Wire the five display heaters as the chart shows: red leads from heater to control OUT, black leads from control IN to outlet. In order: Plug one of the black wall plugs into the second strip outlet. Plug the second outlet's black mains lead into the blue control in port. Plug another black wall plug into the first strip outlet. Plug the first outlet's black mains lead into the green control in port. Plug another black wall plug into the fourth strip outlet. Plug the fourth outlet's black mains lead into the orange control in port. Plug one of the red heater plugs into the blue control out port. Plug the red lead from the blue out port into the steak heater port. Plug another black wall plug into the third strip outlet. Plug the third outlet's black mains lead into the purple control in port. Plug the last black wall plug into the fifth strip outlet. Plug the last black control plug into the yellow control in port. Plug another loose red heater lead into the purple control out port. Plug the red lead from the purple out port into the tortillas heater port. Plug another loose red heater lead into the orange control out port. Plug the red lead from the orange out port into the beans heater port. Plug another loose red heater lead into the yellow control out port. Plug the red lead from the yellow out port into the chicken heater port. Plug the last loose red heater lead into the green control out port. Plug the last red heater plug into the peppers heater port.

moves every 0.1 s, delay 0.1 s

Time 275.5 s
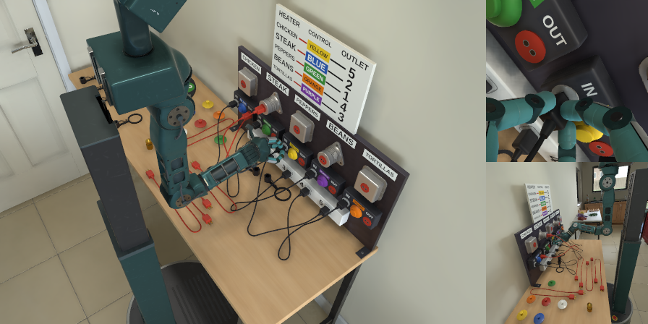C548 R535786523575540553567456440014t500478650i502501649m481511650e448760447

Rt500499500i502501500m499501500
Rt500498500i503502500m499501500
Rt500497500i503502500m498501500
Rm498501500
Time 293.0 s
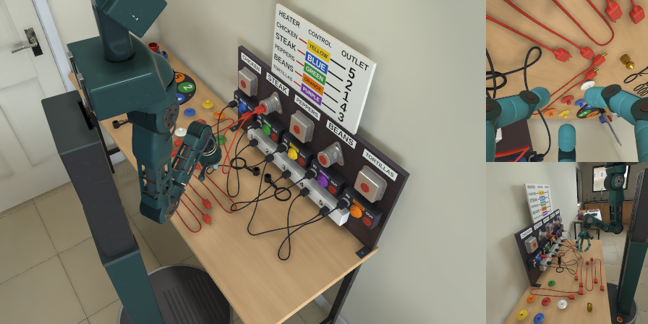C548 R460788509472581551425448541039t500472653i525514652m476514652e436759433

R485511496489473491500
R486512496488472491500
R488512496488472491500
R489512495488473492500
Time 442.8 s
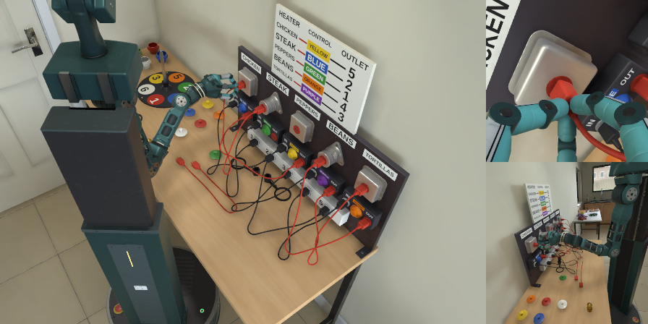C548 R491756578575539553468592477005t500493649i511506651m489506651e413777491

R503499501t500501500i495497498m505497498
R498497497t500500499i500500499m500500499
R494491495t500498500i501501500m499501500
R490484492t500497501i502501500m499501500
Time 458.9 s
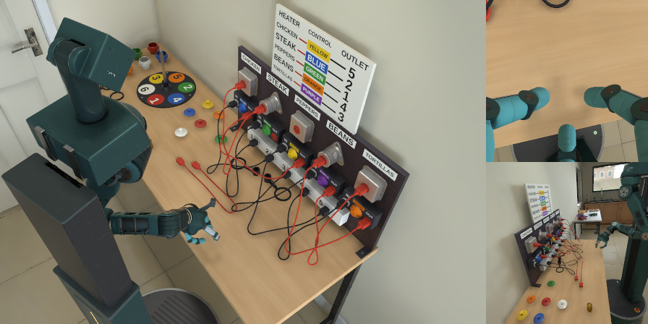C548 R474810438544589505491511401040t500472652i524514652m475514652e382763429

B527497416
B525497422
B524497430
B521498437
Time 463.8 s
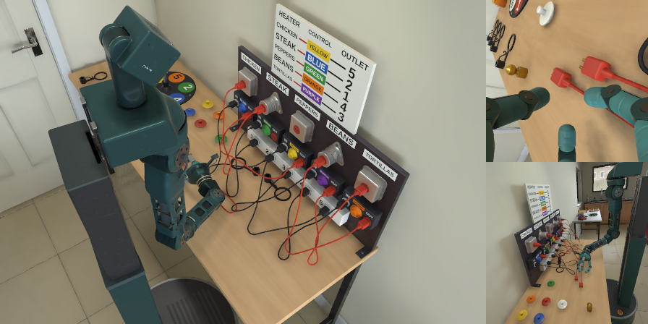C548 R447819525460551576524586455040t500472652i524514652m475514652e446777420

R493494500504495494500
R485487499508490487500
R480484498510487481500
R479485498512486478500
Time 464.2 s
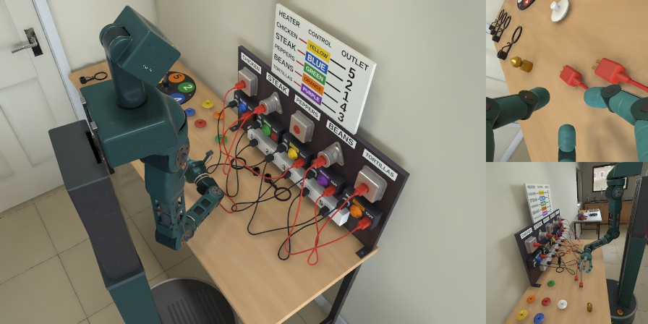C548 R442816525460551576539585464040t500472652i524514652m475514652e445777420

R480487497513485477500
R483490496513486476500
R488493496512487476500
R491496496512487475500
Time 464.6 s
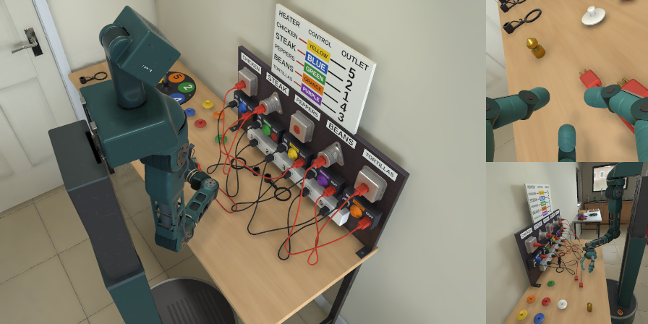C548 R434810523462550578575566493040t500472652i524514652m475514652e445777418

R494499496512487475500
R495501496511487475500
R497502496511487476500
R498503496511486476500
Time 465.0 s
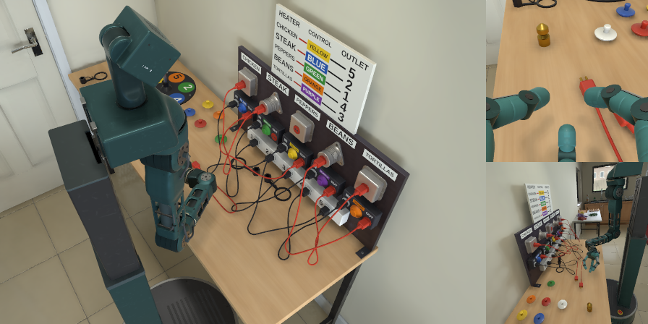C548 R432810522466550580591538516040t500472652i524514652m475514652e446777418

R500504497511485476500
R501504498511484476500
R503505499510483477500
R504506501509482478500
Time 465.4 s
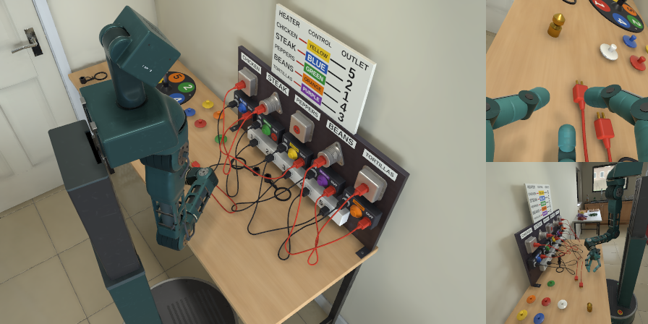C548 R432812521465549580592500540040t500472652i524514652m475514652e446777419

R508507503508482477500
R512507505508483478500
R514507506506486481500
R513506505503490485500
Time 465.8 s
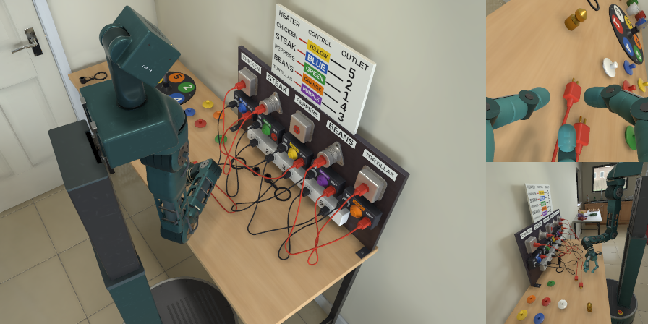C548 R436815522461550577573466560040t500472652i524514652m475514652e448777425

R508503503501494492500
R503501501500498497500
hold
hold
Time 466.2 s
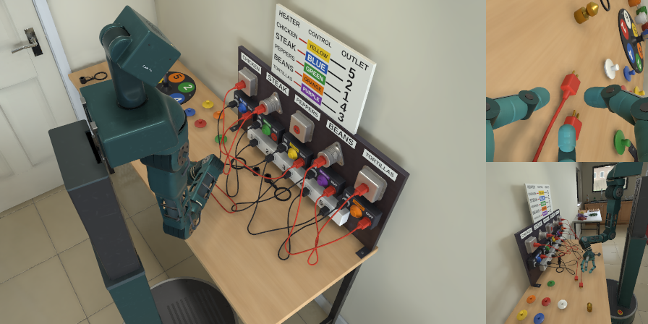C548 R439816523461553575564457564040t500472652i524514652m475514652e450777429

hold
hold
R493499497498505507500
R486498494495509515500
R485497494492513520500
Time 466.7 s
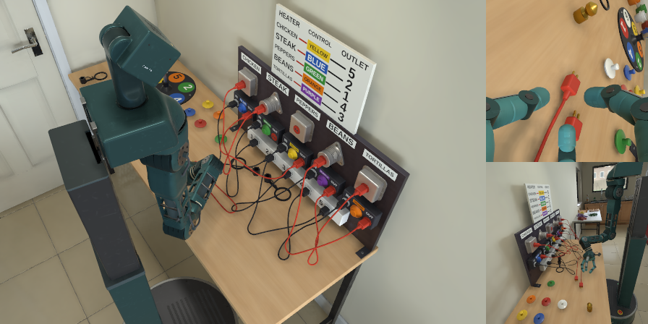C548 R437816522461552576570463562040t500472652i524514652m475514652e449778427

R488497495491515522500
R493496498490516523500
R497496501489517523500
R499496503489517522500
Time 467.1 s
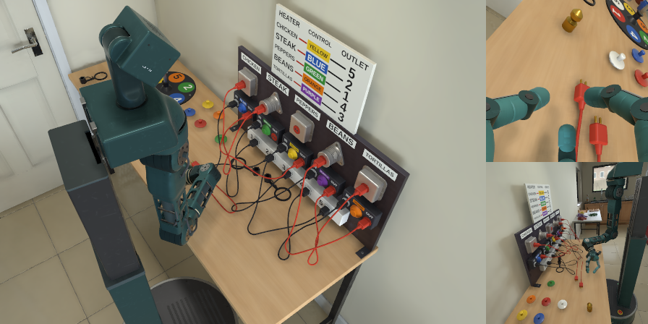C548 R432814521461551577588497547040t500472652i524514652m475514652e447777423

R501496503489516522500
R503496503490515523500
R504496504490515523500
R505497504489515523500
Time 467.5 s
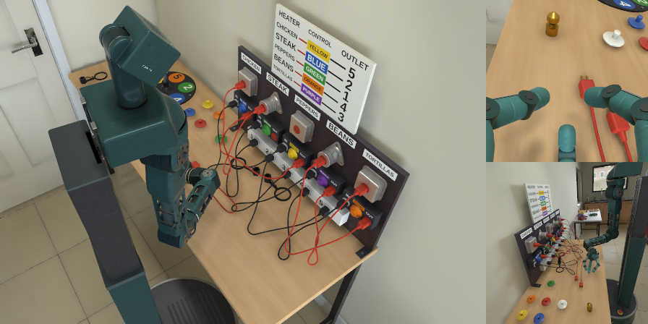C548 R433813522462551577591534522040t500472652i524514652m475514652e447777421

R507499505488514524500
R510502505488513524500
R512504506487513523500
R515507506487513523500
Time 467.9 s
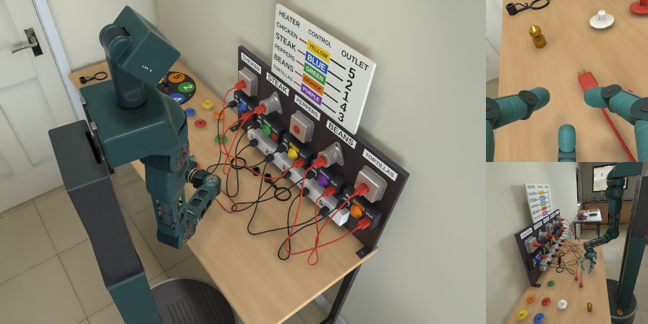C548 R436813524460551576578562499040t500472652i524514652m475514652e447777421

R517509506487513523500
R519511505487513523500
R518511505487513522500
R516510504489511519500
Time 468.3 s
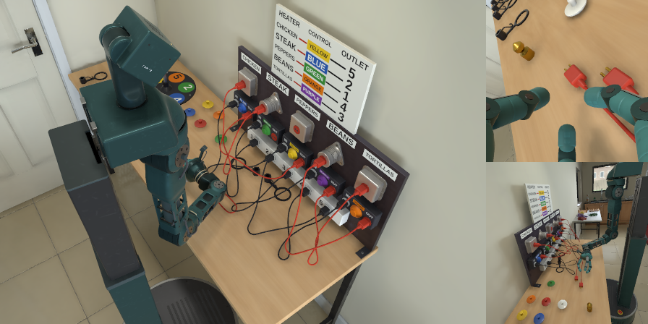C548 R443816526457552574550582471040t500472652i524514652m475514652e448777424

R512508503492508514500
R507504502496505507500
hold
hold
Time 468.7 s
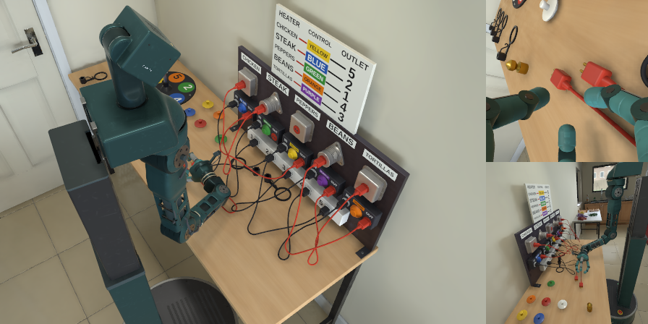C548 R448820528455552573527586456040t500472652i524514652m475514652e449778426

hold
hold
R503502511500499500500
R505505522
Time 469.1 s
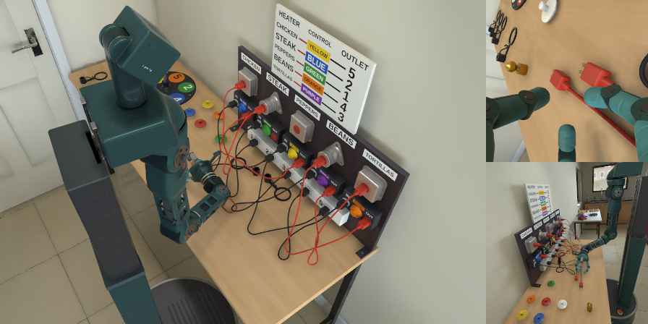C548 R448820528455552573527586456040t500472652i524514652m475514652e449778426

R506506527
R506508525
R504514515
R501519505
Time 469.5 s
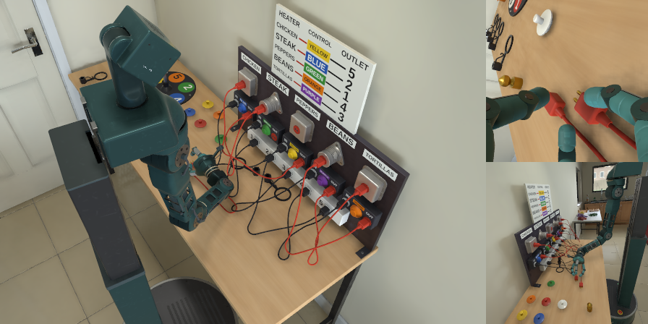C548 R451823539454552572528586456040t500472652i524514652m475514652e454777437

R500517500
R500510499
R500505499
R501504500
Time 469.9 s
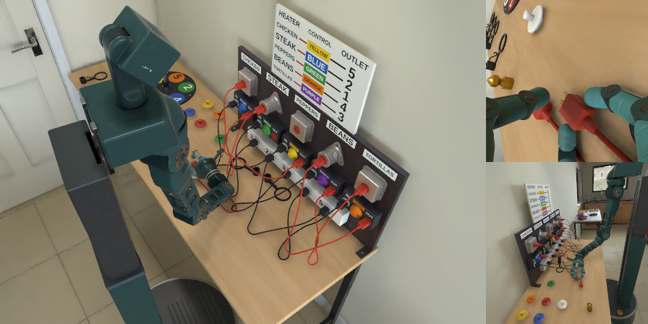C548 R450828539454551572527586457038t500472652i524514652m477513652e457776442

hold
Rt500502500i498499500m501500500
Rt500504500i496498500m503498500
Rt500504500
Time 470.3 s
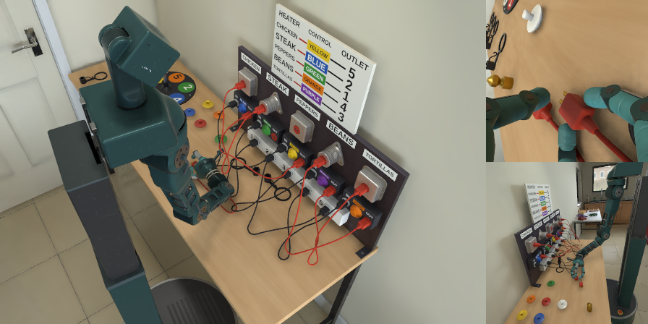C548 R450828539454551572527586456035t500474652i523513652m478513652e457776442

Rt500504500i496498500
Rt500504500i496498500m503498500
Rt500504500i500500501m500500501
Rt500504500i501500500m499501500
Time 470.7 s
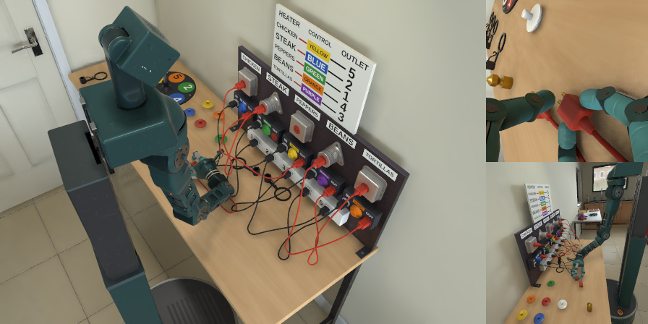C548 R450828539454552572527586456029t500479652i520512653m479512652e457776442

Rt500504500
Rt500504500
Rt500504500
Rt500504501
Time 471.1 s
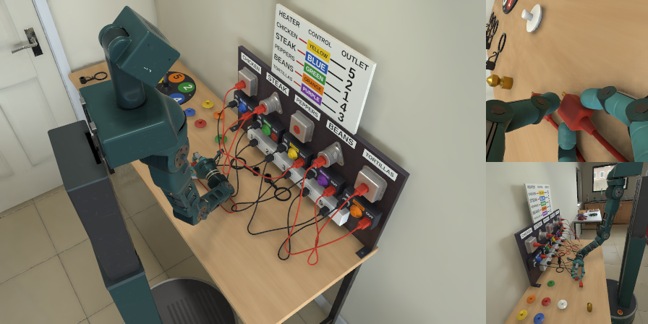C548 R450828539454552572527586456026t500484652i521512653m479512652e457776442

Rt500504501
Rt500505500
Rt500506500
Rt500506500
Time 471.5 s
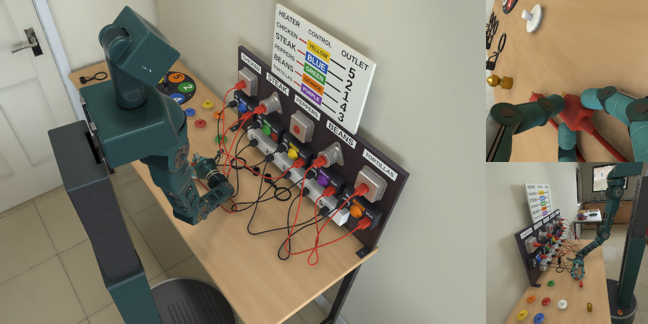C548 R450828539454552572527586456022t500490653i521512653m479512652e457776442

Rt500506500
Rt500502499i499499499
Rt500507496i491495497m507496498
hold
